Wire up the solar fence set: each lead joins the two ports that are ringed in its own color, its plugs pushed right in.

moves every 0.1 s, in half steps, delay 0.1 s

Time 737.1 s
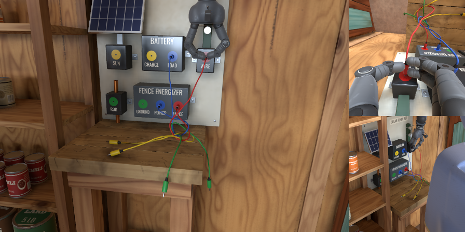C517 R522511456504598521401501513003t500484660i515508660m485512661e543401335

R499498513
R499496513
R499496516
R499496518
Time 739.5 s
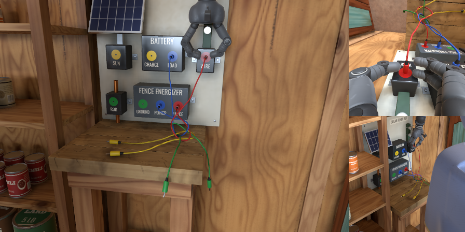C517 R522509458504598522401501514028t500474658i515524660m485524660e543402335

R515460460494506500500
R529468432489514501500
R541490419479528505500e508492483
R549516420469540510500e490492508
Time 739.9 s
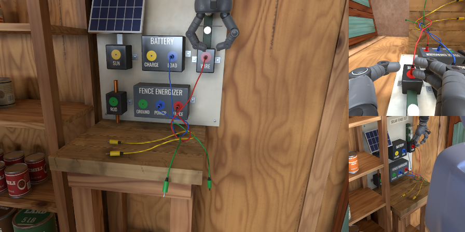C517 R528504446504599514403500524027t500474658i515524660m485524660e546398328

R548542427464546513500e479496529
R545556436464548516500e475502539
R544568443465548517500e487534545
R539578449467548521500e491552549
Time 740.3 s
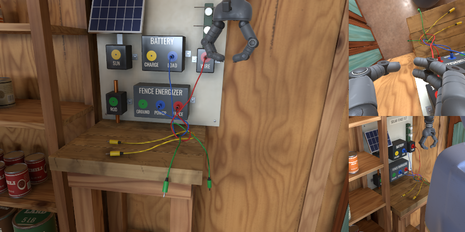C517 R539515431493599489417500555027t500474658i515524660m485524660e543399333

R536588454470548524500e495568550
R534590460473546527500e499582548
R529594465476546527500e502590542
R527594468479546529500e505598537
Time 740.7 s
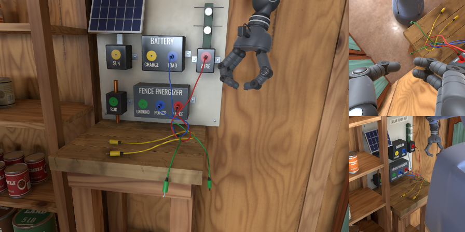C517 R546535422467591476441500581027t500474658i515524660m485524660e544414341

R521596471482548532500e512610525
R518600471486548533500e522620509
R511604473487546535500e527630497
R505604477492546536500e531634477
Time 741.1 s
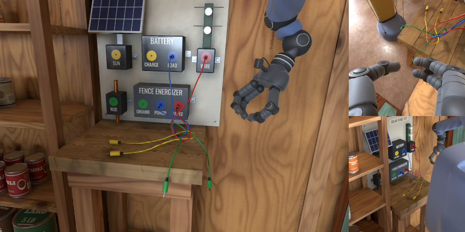C517 R550557416438576482472501596027t500474658i515524660m485524660e549437342

R494604483495546536500e544634448
R487596488499546534500e550630424
R480592490503544532500e549634407
R479578497506540529500e541622402
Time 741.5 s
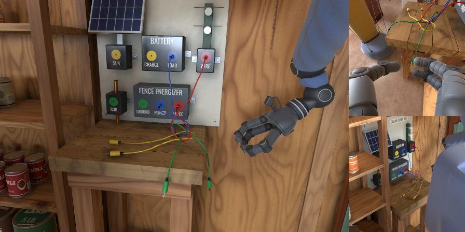C517 R547578414418557503504501600027t500474658i515524660m485524660e559463327

R477576498505538527500e531624404
R480568501508536524500e522620404
R483564501510534522500e511614407
R486556501509530519500e502602421
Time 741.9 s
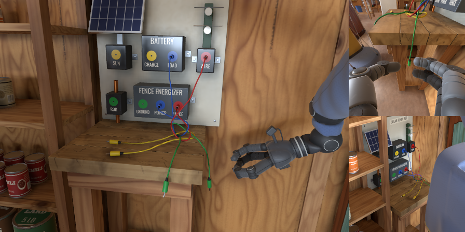C517 R543593415412541525528502596027t500474658i515524660m485524660e564486308

R492542500508526515500
R494524500508518510500
R496508502
hold
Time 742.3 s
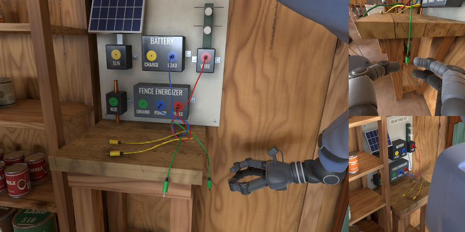C517 R542600414413533537539501592027t500474658i515524660m485524660e564498298

hold
hold
hold
hold
hold
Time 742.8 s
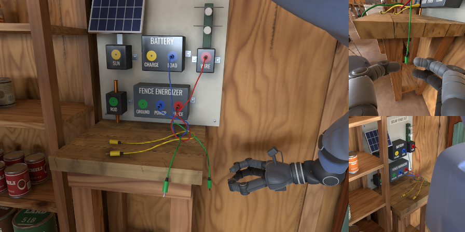C517 R543600415413533538540500592027t500474658i515524660m485524660e564498297

R497494500
hold
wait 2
R486502503
R469510510
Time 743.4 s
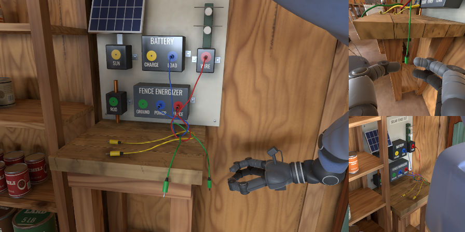C517 R542600415413533538540500592027t500474658i515524660m485524660e564499298

R450522519503500500500
R437528524504500498500
R437524524504500498500
R450518519
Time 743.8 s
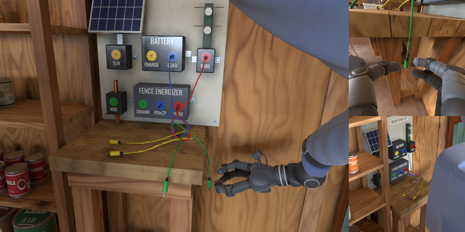C517 R530606420413532538539498592027t500474658i515524660m485524660e561505299

R467510513
R478506507
R489500503
hold
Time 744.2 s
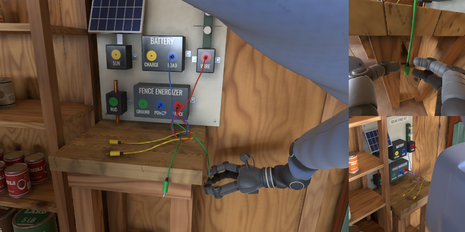C517 R525608422413532538540498592027t500474658i515524660m485524660e560507299

hold
hold
R494498503t500506500i500496500m500495500
R493500505
R492498503i500496500m500495500
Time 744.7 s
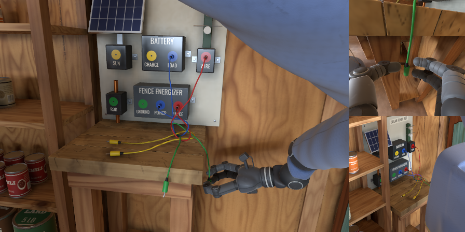C517 R525608423413532538540498592020t500478658i515521660m485521660e559508300

Rt500503500i500496500m500495500
Rt500502500i500496500m500495500
R499498499t500503500i500496500m500495500
Rt500503500i500496500m500495500
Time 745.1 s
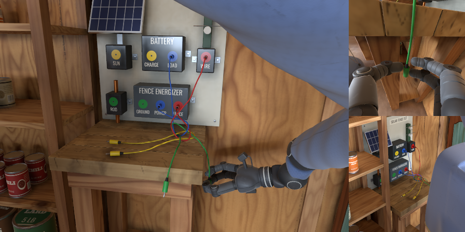C517 R525608423413532538540498592012t500481659i515517660m485515660e559508300

Rt500499500i500496501m500499500
Ri500496501
Ri500495500m500501499
Ri500494500
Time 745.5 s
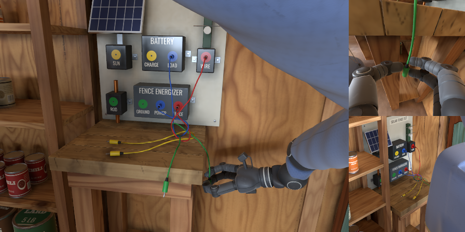C517 R525608423413532538540498592010t500480659i515512660m485515660e559508300

Ri500495500
Rt500508496i500496497m500494497
Rt500515493i500492494m500488495
Rt500518489i500489491m500485492
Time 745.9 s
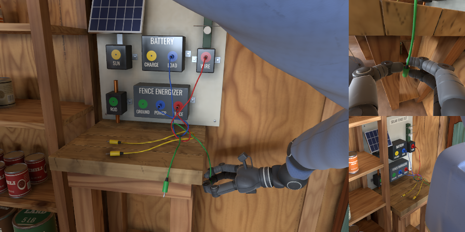C517 R525608423413532538540498592002t500486656i515506658m485513659e559508300

Rt500513492i500491494m500485492
Rt500513494i500493497m500483492
Rt500512495
Ri500494497
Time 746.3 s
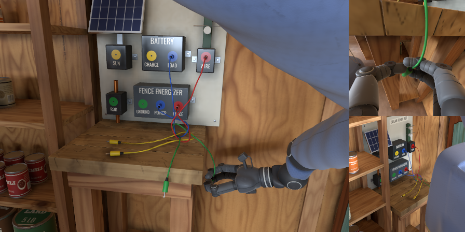C517 R525608423413532538540498592000t500490655i515501656m485514661e559508300

Rt500513493i500493496m500481490
hold
R499496499
R504488496
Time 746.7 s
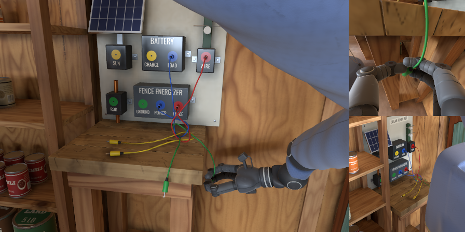C517 R525608423413532538540498592000t500490655i515501656m485515661e559508300

R512478492
R526454489500494494500
R537432483497484489500
R533420487495476485500
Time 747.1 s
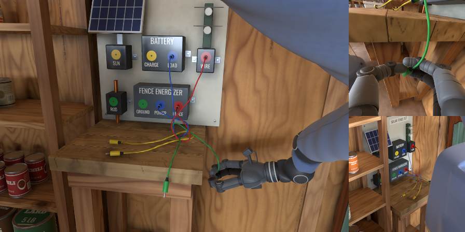C517 R530600421413536534535497594000t500490655i515501656m485515661e563499300

R518422492493470480500
R510422495492466479500e489390604
R507418495492462476500e473388616
R503412497495460473500e463386618
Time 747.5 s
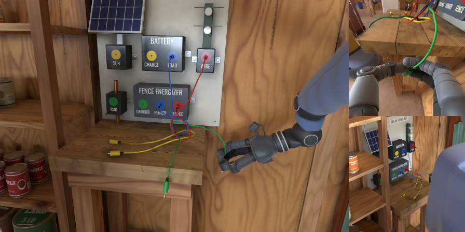C517 R533584419414549512513497599000t500490655i515501656m485515661e563477316

R497406497496458472500e453384617
R487404496499456472500e450382609
R476402494499454472500
R460402491501450469500
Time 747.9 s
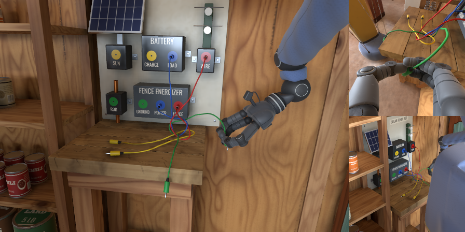C517 R532565418425566489483497598000t500490655i515501656m485515661e557452332

R439404487504446466500
R416416486508446464500
R399434489511446464500e452392538
R388454495514444467500e444410547
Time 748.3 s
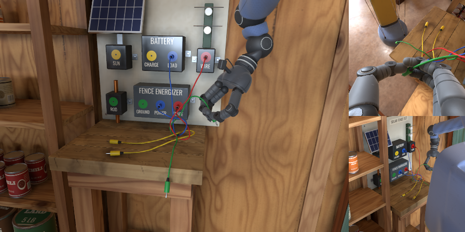C517 R517549415452583471447500585000t500490655i515501656m485515661e549425338

R383466507517444469500
R380478516521446474500
R382488520526448475500
R385494525527448476500
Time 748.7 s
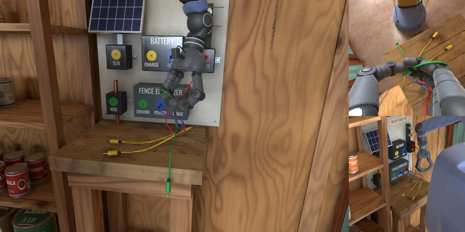C517 R493545418484594472418503558000t500490655i515501656m485515661e538412347

R387500535529448480500
R395508550530448484500
R411516565532448486500e440488551
R429522578535448488500e447494544
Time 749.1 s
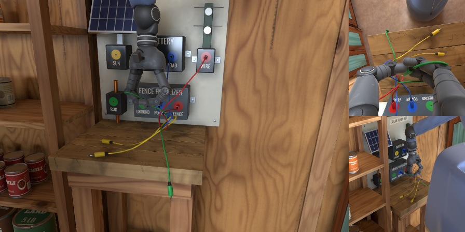C517 R472547428504599491403506523000t500490655i515501656m485514661e524406359

R446528589536448493500e466510531
R469534591535450497500e488524519
R491534587533454500500
R503526571527464500500e525538496
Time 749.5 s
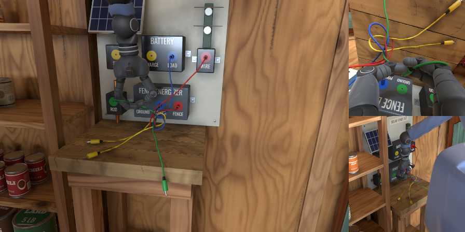C517 R464554448506598517401509488000t500490655i515501656m485514661e518409364

R508516548518478501500e539554490
R507508528511488502500e536552490
hold
hold
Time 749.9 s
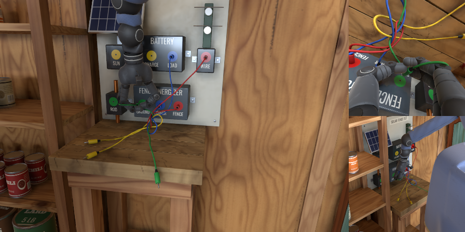C517 R466557455503597526403509478000t500490655i515501656m485514661e524416363

hold
hold
hold
hold
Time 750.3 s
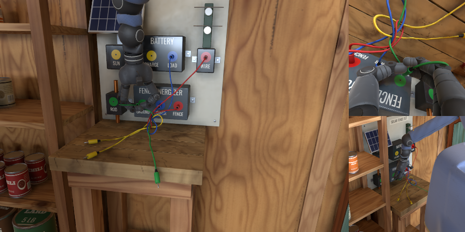C517 R466557455503596526403509478000t500490655i515501656m485514661e524416363

hold
R499498501504498498500
R499500504510494495500
R499502507514490494500
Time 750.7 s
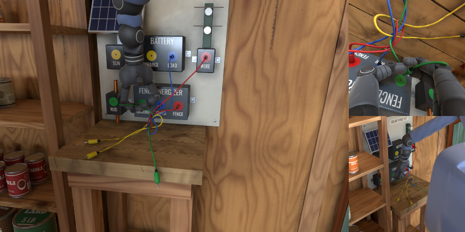C517 R466557456504595529403511477000t500490655i515501656m485514661e525416362

R499502507514488494500
R502504507515486492500
R500504508517488494500
R500502508517488494500
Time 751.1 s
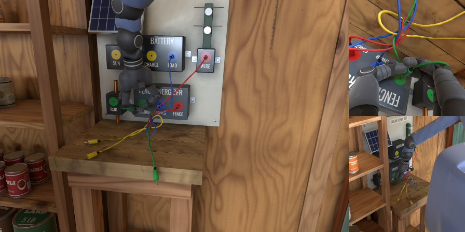C517 R467558458506591540407519470000t500490655i515501656m485514661e527417361

R498502509515488492500
R498502509511492494500
R499500510
R499498510
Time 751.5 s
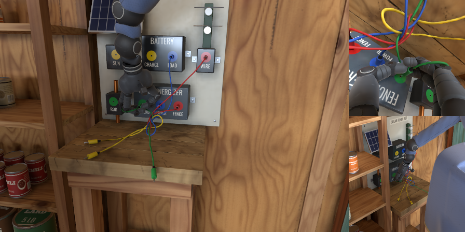C517 R467559460506588548409525466000t500490655i515501656m485514661e528418360

R498498511
R498498511
R499498510
R499498510
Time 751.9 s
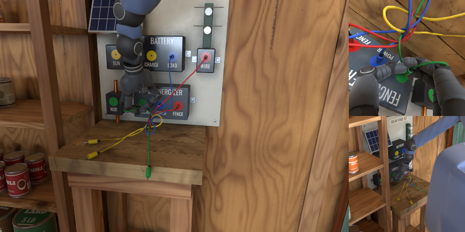C517 R467559463506588547409525466000t500490655i515501656m485515661e527419361

R501496511
R501496511
hold
R497496503
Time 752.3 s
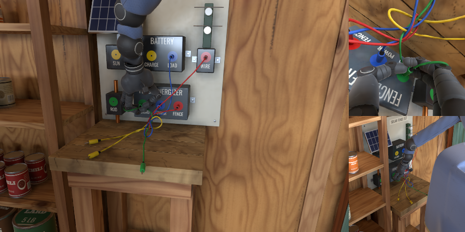C517 R467559464506588548409525466000t500491655i515501656m485515661e527420361

R497496500
R499498499500500500500
hold
hold
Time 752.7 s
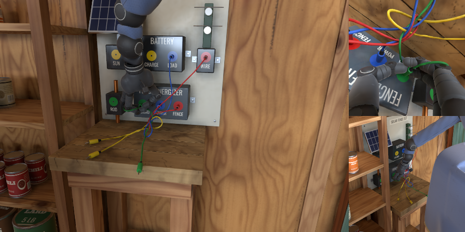C517 R467559464506588548409525466000t500490655i515501656m485515661e527420361

R497496500t500512494i500494497m500481490
R496498499t500505497i500501499m500488493
R496496499497506503500t500494502i500513503m500499497
R496494499492514506500t500487504i500518504m500507499
R496492499489522509500t500486504i500520504m500508499
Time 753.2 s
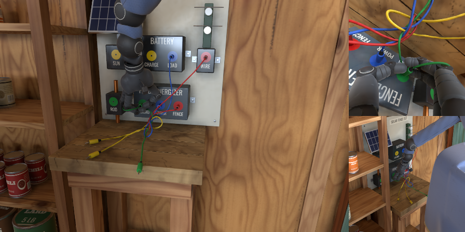C517 R467559464506589545407522470005t500485656i515509658m485518660e526420362

R494492497486528512500t500487504i500518503m500506500
R493492496485532513500t500491503i500515501m500503499
R490490493485532513500t500494502i500513501e482506516
R490490493484532512500t500499500i500509501
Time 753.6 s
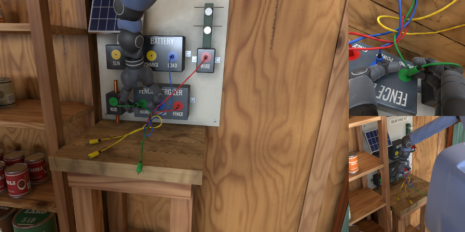C517 R466558463506594534401510489030t500473660i515527660m485524660e524421364

R491490498484532512500t500501499i500498500m500499500
R493492499485530513500t500504499i500494500
R494494497486528512500
R496494499490516508500i500496500m500499501
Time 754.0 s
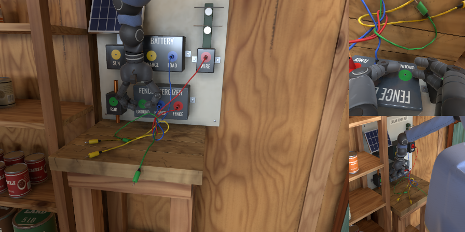C517 R465557462503597522401501511026t500475659i515524660m485523660e522423366

R499496499496506502500
hold
hold
hold
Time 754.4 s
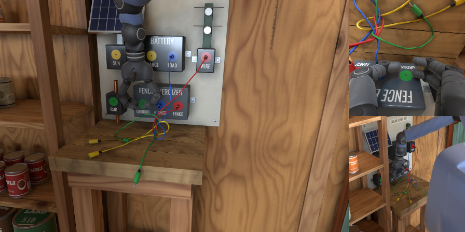C517 R465556462503598520401500514024t500476659i515522660m485522660e522424367

R497498500
R497500500
hold
hold
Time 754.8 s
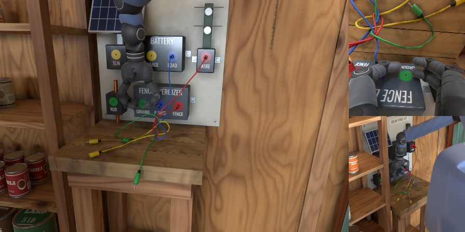C517 R465557462503598520401500514024t500476659i515522660m485522660e522424367

hold
R495498493501510501500t500498500i500503500m500502500
R492500485501524501500
R487502472501540501500i500502500e497514506
